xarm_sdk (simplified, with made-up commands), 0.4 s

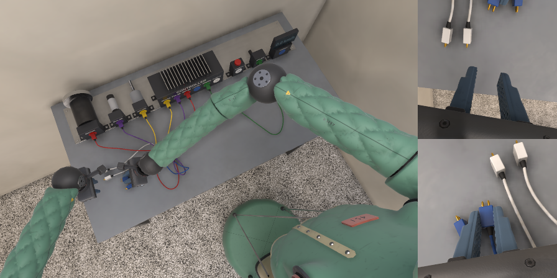R 599 494 24, 14 65 -74, 98 -20 0, 17. L 601 596 109, 0 0 -100, -99 11 0, 28. Base. Camera 320 257 1141, 24 -13 -96, -45 -89 1
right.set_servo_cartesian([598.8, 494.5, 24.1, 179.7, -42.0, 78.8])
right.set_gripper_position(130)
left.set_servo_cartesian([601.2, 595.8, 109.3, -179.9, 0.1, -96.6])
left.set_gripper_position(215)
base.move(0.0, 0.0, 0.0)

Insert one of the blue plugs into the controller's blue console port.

right.set_servo_cartesian([600.3, 462.1, 68.5, 180.3, -42.0, 73.8])
right.set_gripper_position(0)
left.set_servo_cartesian([600.3, 595.4, 109.5, -179.9, 0.4, -113.7])
